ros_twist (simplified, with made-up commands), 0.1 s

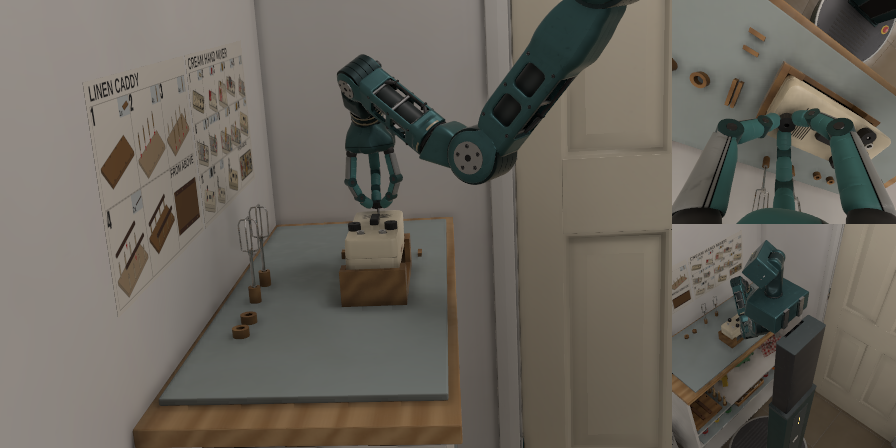R 455 -303 152, -2 2 -100, 1 100 2, 15, tips 0 -14 152, 17 10 153, -12 7 152. Base. Camera 311 1291 527, 13 -96 -25, -99 -12 -8

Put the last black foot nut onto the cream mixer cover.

twist: {linear: {x: 0.005, y: -0.004, z: -0.020}, angular: {x: 0.00, y: 0.00, z: 0.00}}
gripper: {position: 0.001}
thumb: {thumb_x: 0.000, thumb_y: 0.000, thumb_z: 0.000}
index: {index_x: 0.000, index_y: 0.000, index_z: 0.000}
middle: {middle_x: 0.000, middle_y: 0.000, middle_z: 0.000}
cmd_vel: {linear: {x: 0.000, y: 0.000}, angular: {z: 0.00}}
